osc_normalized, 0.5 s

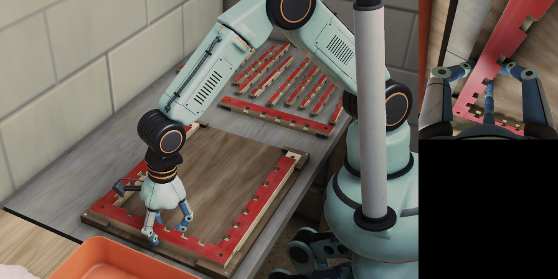R 273 446 27, 1 5 -100, 0 -100 -5, 41, tips 0 -34 147, 21 15 144, -21 15 144. Base. Camera -245 1161 889, 40 -71 -58, -87 -49 0

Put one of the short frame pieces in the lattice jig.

[0.000, -0.002, -0.004, 0.000, 0.000, 0.000, 0.12, 0.000, -0.120, 0.025, 0.116, 0.072, 0.029, -0.112, 0.085, 0.033, 0.000, 0.000, 0.000]
